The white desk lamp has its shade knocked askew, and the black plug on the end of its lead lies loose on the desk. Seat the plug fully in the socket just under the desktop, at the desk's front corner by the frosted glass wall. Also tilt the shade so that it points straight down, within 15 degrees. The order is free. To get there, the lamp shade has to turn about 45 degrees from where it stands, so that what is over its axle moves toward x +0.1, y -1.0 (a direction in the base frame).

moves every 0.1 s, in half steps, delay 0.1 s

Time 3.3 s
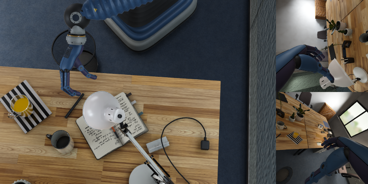C570 R381837513500600500423500436116t515473639i523611642m506611642r489611637e342824632 L438870390539576449569513571070t514501643i523417642m506416642r490415637e548816480

L524538473500498500500
L528544472
L526546473
L519548482495502498500
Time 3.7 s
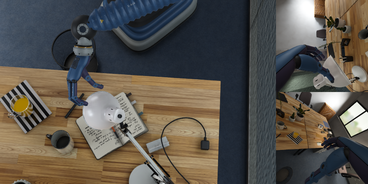C570 R381837513500600500423500436116t515473639i523611642m506611642r489611637e342824632 L444880383540576449568512572070t514501643i523417642m506416642r490415637e552822476

L512552491488502492500
L510556494487502488500
L512556491487504488500
L516554487487504488500
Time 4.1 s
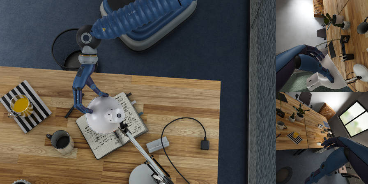C570 R381837513500600500423500436116t515473639i523611642m506611642r489611637e342824632 L447892380544569442571513569070t514502642i523416642m506416642r490415637e551826473

L519552484486504486500
L522550480486504486500
L524544478489504487500m500500501
R500496504 L521532481491502488500
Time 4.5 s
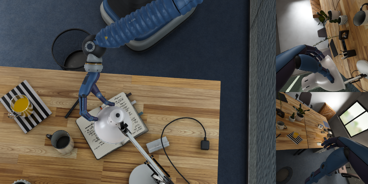C570 R381837513500600500423500436116t515473639i523611642m506611642r489611637e342824632 L451903374548558434574513566070t514502642i523416642m506416642r490415637e550829471

L516520487493502492500
L509508496
Lt501499500
hold
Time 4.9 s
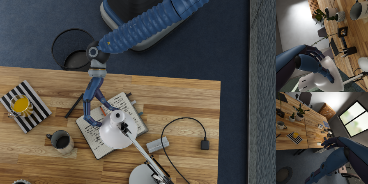C570 R381837513500600500423500436116t515473639i523611642m506611642r489611637e342824632 L453907372549554432575513565071t514502642i523416642m506415643r490415637e550831470

hold
Lm501501499
hold
L501494502
L501492504m500501500
hold
Lm499501500
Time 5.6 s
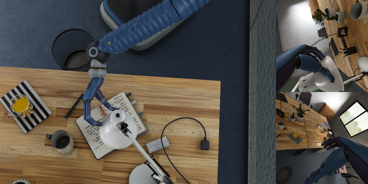C570 R381837513500600500423500436116t515473639i523611642m506611642r489611637e342824632 L453906372549554432575512565070t515501643i523416642m506416642r490415637e550831470

hold
Lt500502500i500498500m499500500r500499500
L495488510t500506499i500495500m500495500r500495500
L487480522t500509498i500491500m500491500r500492500
L476468544500496504500t499509501i500490500m500489500r500490500
L469462564501492508500t500507500i500492500r500492500
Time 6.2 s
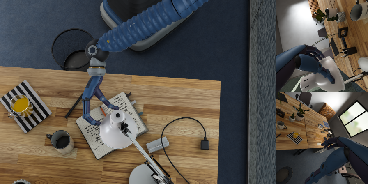C570 R381837513500600500423500436116t515473639i523611642m506611642r489611637e342824632 L452905374549555432575513565080t515506642i523411642m506411642r490410637e550830470

L472468582503482518500
L483482593504472526500t500505498
L503502589505464530500
L522520577504460531500
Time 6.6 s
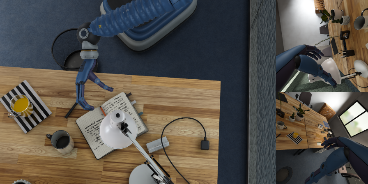C570 R381837513500600500423500436116t515473639i523611642m506611642r489611637e342824632 L447900393550564441561522576094t515513644i523403642m506404642r490403637e548826473

L543538560504458531500t500500498e505516491
L557548546503458529500e516526487
L569556533499456526500
L576562519499456524500
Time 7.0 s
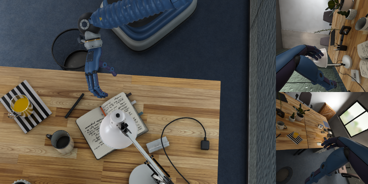C570 R381837513500600500423500436116t515473639i523611642m506611642r489611637e343824632 L455908405549575456534530589095t515514641i523403642m506404642r490403637e551829471

L580566507498458522500
L582566500498460522500
L581564494497462520500
L583562487497462519500
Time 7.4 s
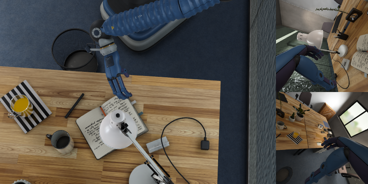C570 R381837513500600500423500436116t515473639i523611642m506611642r489611637e342824632 L473925407545584471496535594095t515513641i523403642m506404642r490403637e564843467

L583560480494462517500
L581558477494462517500
L581558472492462518500
L582554468491462516500
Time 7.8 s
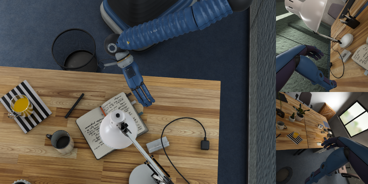C570 R381837513500600500423500436116t515473639i523611642m506611642r489611637e342824632 L491939402540589480465535587095t515513641i523403642m506404642r490403637e575858466

L582552463491462516500
L581550460490462519500
L581548455488462520500
L582544451488460518500
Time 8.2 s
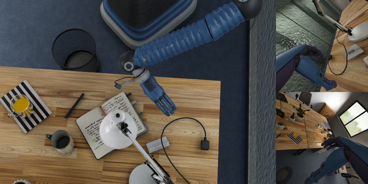C570 R381837513500600500423500436116t515473639i523611642m506611642r489611637e342824632 L508951394532594485437533570095t515513641i523403642m506404642r490403637e585873467

L579538445486460518500
L576536442485460521500
L573530441485460521500
L567524441485460521500
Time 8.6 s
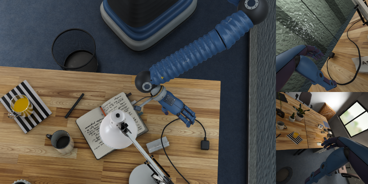C570 R381837513500600500423500436116t515473639i523611642m506611642r489611637e342824633 L522960383523596484417528548095t515513641i523403642m506404642r490403637e590883468

L556516446486466518500
L544510455486472514500
L532502468489480511500
L521498481492486507500
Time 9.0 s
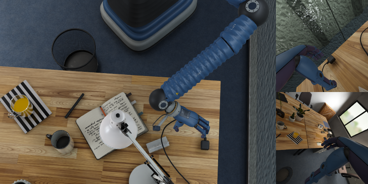C570 R381837513500600500423500436116t515473639i523611642m506611642r489611637e342824633 L534965370515597480404519522095t515513641i523403642m506404642r490403637e591886468

L512498493
L504496499498498501500
hold
hold
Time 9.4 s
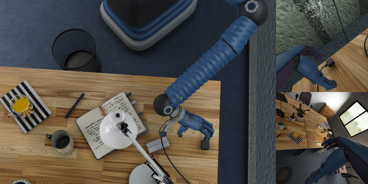C570 R381837513500600500423500436116t515473639i523611642m506611642r489611637e342824633 L537966367512597477402516515095t515513641i523403642m506404642r490403637e590886468

hold
hold
L502494506
hold
L500494504
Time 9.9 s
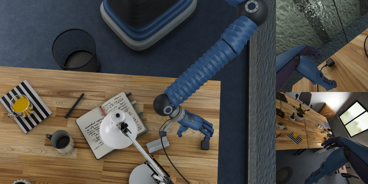C570 R381837513500600500423500436116t515473639i523611642m506611642r489611637e342824633 L536966367512597477402516515095t515513641i523403642m506404642r490403637e591886468

hold
hold
hold
Lt498495503i500487499m500483499r500517500
Lt495495503i501482497m500481499r499515501
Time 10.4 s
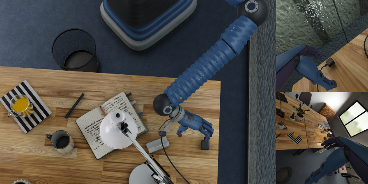C570 R381837513500600500423500436116t515473639i523611642m506611642r489611637e342824633 L536966367512597477403516515095t515513641i523403642m506403642r490403638e590886468

Lt494492503i501482496m500481498r497518499
Lt496490503i501483495m500488499r497517497
Lt499490503m500491500r498517496
Lt501490502i500491497m500493500r500517495
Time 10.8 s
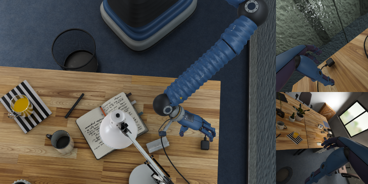C570 R381837513500600500423500436116t515473639i523611642m506611642r489611637e342824633 L536966367512597477403516515109t509505645i524382638m506382641r487424637e590886468

Lt502487501i500493498m500494500r502516494
Lt502484501m500494500r502515493
Lt502485500i500496499m500495500r502514492
Lt501490501r502514491
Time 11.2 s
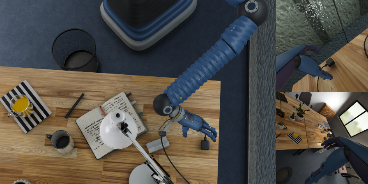C570 R381837513500600500423500436116t515473639i523611642m506611642r489611637e342824633 L536966367512597477402516515103t511489647i524370635m506373641r488446629e590886468

Lt501492501r502513491
Lt501492500r501512490
Lt502490499r501511489
L503502501502498499500t502491499r500510489
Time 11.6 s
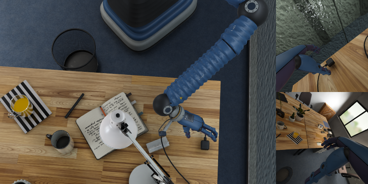C570 R381837513500600500423500436116t515473639i523611642m506611642r489611637e342824633 L536966367512597477403516515093t513477648i524369634m506370641r490463618e590886468

L504514499504496500500r501509488
L503530492506494500500t501495500r501508488
L505540490511492500500t501495500r502507488
L503540490508494499500t501495500r501506487
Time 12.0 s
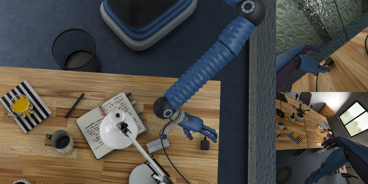C570 R381837513500600500423500436116t515473639i523611642m506611642r489611637e342824633 L537972366513597481402516512083t515467647i524369634m506370641r491477600e583880464

L502534495504496500500t501495499r501505487
L503530497t501493498r500504488
L501526497t501492498r500501491
L500522500500500500500t501495499r500499493
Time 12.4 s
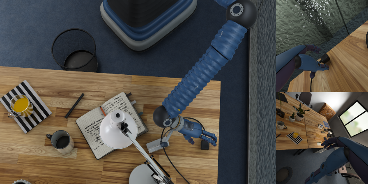C570 R381837513500600500423500436116t515473639i523611642m506611642r489611637e342824633 L537979364514598485402515510076t516461646i524369634m506370641r492483586e578879462

L501516502t501495500r500498495
L501506502t501495499r500497495
L501498502t501495499r500497495
Lt501492497r500497496
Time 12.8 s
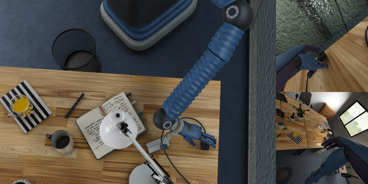C570 R381837513500600500423500436116t515473639i523611642m506611642r489611637e342824633 L537984363514598486402516510069t517454645i524369634m506370641r492481577e575879460

Lt501494498r499497496
Lt502509503i500511505m500511502
Lt503536505i500518507m500519505
Lt502523504i500518507m500519505
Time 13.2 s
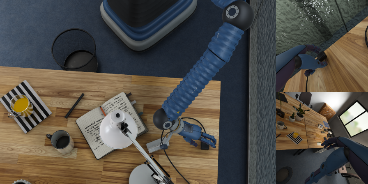C570 R381837513500600500423500436116t515473639i523611642m506611642r489611637e342824633 L537984363514598485402515510062t518448643i524371636m506372641r492477572e575879460

Lt497521502i500519505m500519503
Lt495494499i500515503m500513500
Lt495491499i500511501m500510499
Lt499480498i499507500m500507498
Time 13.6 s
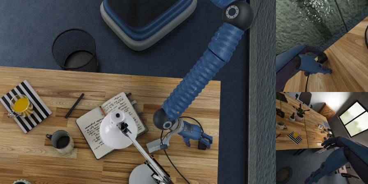C570 R381837513500600500423500436116t515473639i523611642m506611642r489611637e342824633 L537984363514598485402515510065t517476648i524396644m506397646r491477572e575879460

Lt503472495i499506499m500507498
Lt505471493i499506499m500506497
Lt506467488m500504498
Lt507461483i500507499m500507498
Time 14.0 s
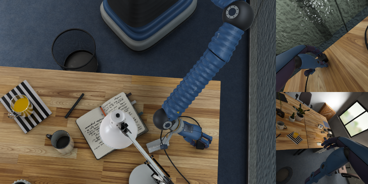C570 R381837513500600500423500436116t515473639i523611642m506611642r489611637e342824633 L537984363514598485402515510033t517451645i523403643m506403643r491477572e575879460

Lt506463483i500511499m500512498
Lt504467485i500517500m500519498
Lt501471487i500520501
Lt500473489i500498501m501500500
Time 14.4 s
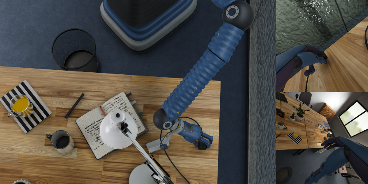C570 R381837513500600500423500436116t515473639i523611642m506611642r489611637e342824633 L537984363514598485402515510030t521443641i523397641m506398641r491477572e575879460

Lt497479492i500495501m501492500
Lt497483494i499494501m501487500
Lt497495498i499496500m500490500
Lt501508503i499499501m499496501
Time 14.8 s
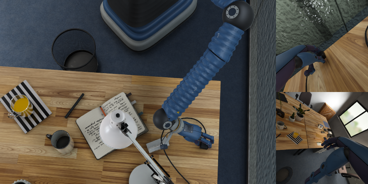C570 R381837513500600500423500436116t515473639i523611642m506611642r489611637e342824633 L537984363514598485402515510033t515435638i523387641m506386641r491477572e575879460

Lt505520506i499504502m499503501
Lt510526507i500507502m499508501
Lt503512503i501504500m500507500
Lt499498499i501501499
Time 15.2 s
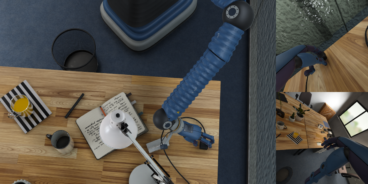C570 R381837513500600500423500436116t515473639i523611642m506611642r489611637e342824633 L537984363514598485402515510051t522455644i522390642m505388642r491477572e575879460

Lt496491498
Lm500501500
Li500499501
hold
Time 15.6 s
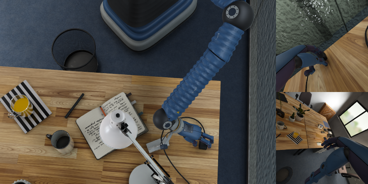C570 R381837513500600500423500436116t515473639i523611642m506611642r489611637e342824633 L537984363514598485402515510044t518449642i523389641m506390642r491477572e575879460

hold
L500490504
L498488505
L499490503
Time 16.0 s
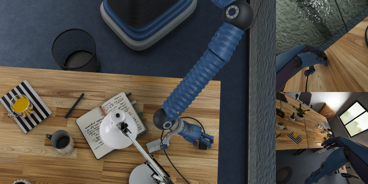C570 R381837513500600500423500436116t515473639i523611642m506611642r489611637e342824633 L537983364514598485402515510044t518448642i523389642m506390642r491477572e575879461

hold
hold
hold
Lt504474491i500511501m500517500
Lt507460482
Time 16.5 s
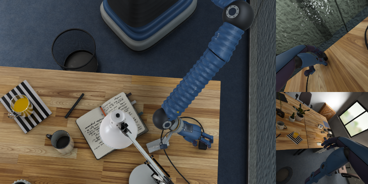C570 R381837513500600500423500436116t515473639i523611642m506611642r489611637e342824633 L537983363514598485402515510043t518448642i523389642m506390642r491477572e575879461

Lt507461480i500511501m501515500
Lt506461479i500516502m502519500
Lt504462479i501521503
Lt503463479
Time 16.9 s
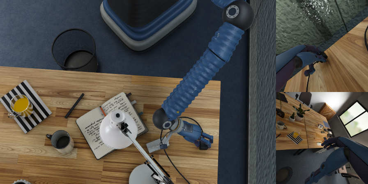C570 R381837513500600500423500436116t515473639i523611642m506611642r489611637e342824633 L537983363514598485402515510029t522435638i523389641m505392642r491477572e575879461

Lt502463479
hold
Lt504463479
hold
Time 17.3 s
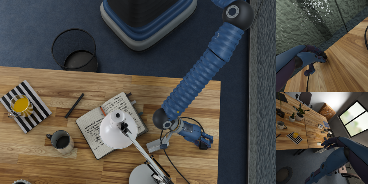C570 R381837513500600500423500436116t515473639i523611642m506611642r489611637e342824633 L537983363514598485402515510030t518435638i524390642m506391642r491477572e575879461

hold
L501484504
L500470506
L501448508
